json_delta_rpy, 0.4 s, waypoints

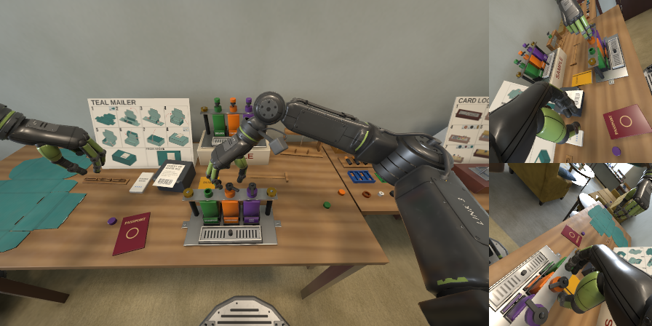R 405 43 183, 0 0 -100, -26 97 0, 42, tips 15 18 124, 24 75 126, 6 75 126, -10 40 66, -22 39 59. L 400 398 237, 0 0 -100, -47 88 -1, 14, tips 15 -32 124, 23 -61 126, 7 -61 125, -10 -40 66, -21 -39 59. Base. Head 0 43. Camera 105 2 532, 73 0 -68, 0 -100 0

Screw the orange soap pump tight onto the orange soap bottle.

{"right": {"position": {"x": 0.0, "y": 2.0, "z": -34.0}, "rotation": {"roll": 0.0, "pitch": -0.2, "yaw": 37.4}, "thumb": {"thumb_x": -0.4, "thumb_y": 0.0, "thumb_z": 0.0}, "index": {"index_x": 0.1, "index_y": -0.2, "index_z": 0.0}, "middle": {"middle_x": 0.0, "middle_y": 0.1, "middle_z": 0.0}, "ring": {"ring_x": 0.0, "ring_y": 0.0, "ring_z": -0.2}, "little": {"little_x": 0.2, "little_y": -0.1, "little_z": 0.0}}, "left": {"position": {"x": 0.0, "y": -0.2, "z": 0.3}, "grip": 0.15, "thumb": {"thumb_x": 0.0, "thumb_y": -0.2, "thumb_z": 0.0}, "index": {"index_x": -0.2, "index_y": -0.6, "index_z": -0.3}, "middle": {"middle_x": 0.0, "middle_y": -0.5, "middle_z": -0.7}, "ring": {"ring_x": 0.0, "ring_y": -0.1, "ring_z": 0.1}, "little": {"little_x": 0.2, "little_y": 0.1, "little_z": -0.1}}, "base": {"forward": 0.2, "left": 0.4, "turn_left": 0.0}, "head": {"pan": 0.1, "tilt": 0.0}}
